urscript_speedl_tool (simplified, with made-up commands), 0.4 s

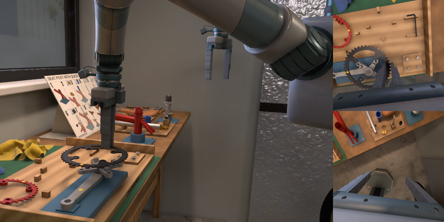R 225 70 1250, 0 100 0, 68 0 73, 128. L -162 250 805, -2 100 1, 21 -1 98, 17. Camera 1158, 1 18 98, 100 -4 0

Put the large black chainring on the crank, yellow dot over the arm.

right: speedl(in_tool([0.001, 0.001, 0.001, 0.00, 0.00, 0.00]), a=5)
right: rq_move(0)
left: speedl(in_tool([-0.022, -0.012, 0.015, 0.01, -0.02, -0.01]), a=5)
left: rq_move(255)
